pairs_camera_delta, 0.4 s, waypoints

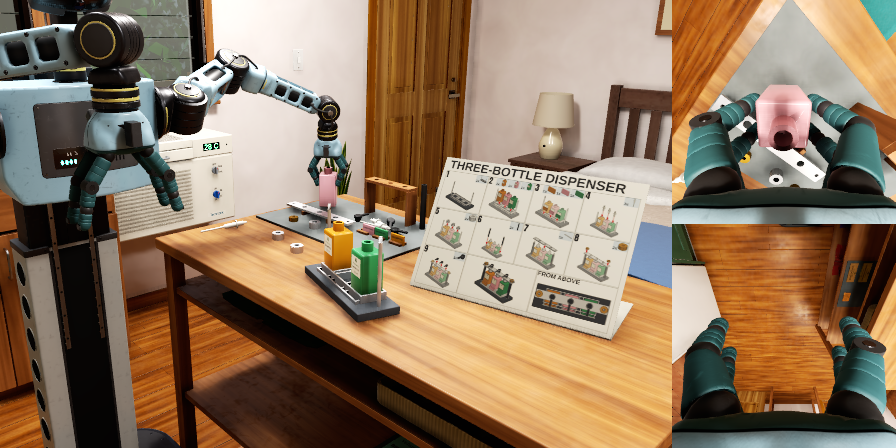R -286 -22 845, -1 95 31, 74 -20 64, 112, tips 19 -66 131, 19 66 131, -19 66 131, -19 -66 131. L -23 -135 1876, 1 88 47, 99 4 -10, 44, tips 19 29 130, 19 -30 130, -19 -31 131, -19 29 130. Base. Camera 548, 1 -95 -31

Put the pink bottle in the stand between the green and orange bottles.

R: position x=+0 y=+0 z=+0 rotation rx=+0.0 ry=+0.0 rz=-0.1 | L: position x=+53 y=-55 z=-125 rotation rx=-0.4 ry=-6.6 rz=-2.3 grip=-15 thumb thumb_x=+0 thumb_y=-20 thumb_z=-6 index index_x=+0 index_y=+32 index_z=-11 middle middle_x=+0 middle_y=+32 middle_z=-11 ring ring_x=+0 ring_y=-31 ring_z=-11 | base forward=+0 left=+0 turn_left=+0.0
